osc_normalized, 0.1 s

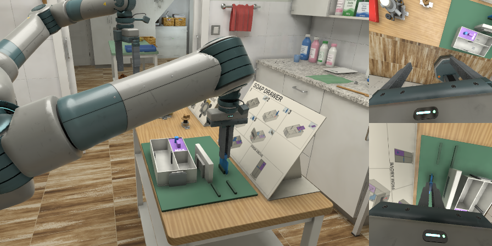R 712 -146 75, 0 0 -100, -93 36 0, 9. L 572 278 303, 0 0 -100, 0 -100 0, 128. Camera 64 -763 565, 56 73 -39, 80 -60 1

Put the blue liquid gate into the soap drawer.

[-0.004, 0.008, 0.092, 0.000, 0.000, 0.000, 1.00, 0.000, 0.000, 0.000, 0.000, 0.000, 0.000, -1.00]
